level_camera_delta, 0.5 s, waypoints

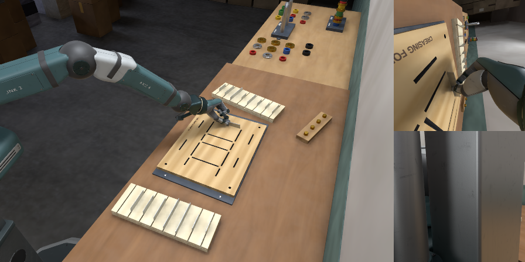R 116 735 884, 65 74 -19, 45 -16 88, 0, tips 16 40 124, 17 53 126, 6 45 63. Base. Camera 769, 0 66 75, 100 0 0

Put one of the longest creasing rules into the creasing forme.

R500499500500500500505t500492500i499508500m500498506 B500500500
